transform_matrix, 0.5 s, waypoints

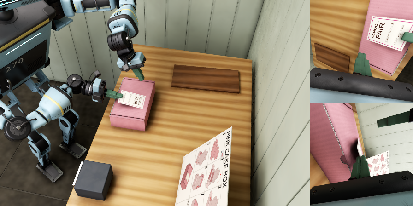R 521 158 101, 89 42 -17, 15 8 98, 0. L 565 259 166, 36 18 -91, -83 -39 -40, 0. Base. Camera 1184 -464 1118, -39 51 -77, 80 60 -1
right matrix: -0.424 0.154 0.892 0.521 0.906 0.080 0.417 0.158 -0.007 0.985 -0.173 0.101; gripper: 0.000
left matrix: 0.429 -0.827 0.364 0.565 -0.903 -0.391 0.176 0.259 -0.003 -0.405 -0.914 0.166; gripper: 0.000
base: 0.000 0.000 0.000

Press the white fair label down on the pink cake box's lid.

right matrix: -0.424 0.155 0.892 0.520 0.906 0.080 0.417 0.157 -0.006 0.985 -0.174 0.095
left matrix: 0.429 -0.823 0.371 0.570 -0.903 -0.389 0.180 0.252 -0.004 -0.413 -0.911 0.161
